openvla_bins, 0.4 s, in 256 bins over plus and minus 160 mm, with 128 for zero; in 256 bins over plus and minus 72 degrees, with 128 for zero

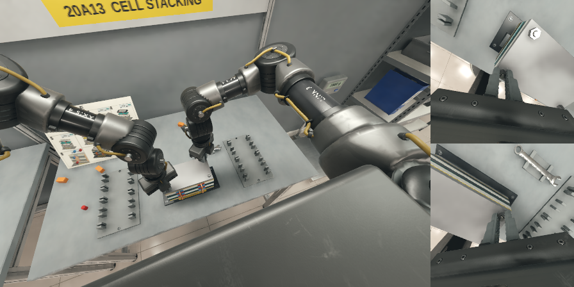R -50 62 673, 1 58 81, 45 -73 52, 12. L -188 170 595, 0 59 81, 76 -52 38, 12. Base. Camera 1601, 0 -59 -81

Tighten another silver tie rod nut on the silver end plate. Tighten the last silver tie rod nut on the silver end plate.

128 128 128 128 135 139 63 128 127 128 128 136 139 60 128 128 128
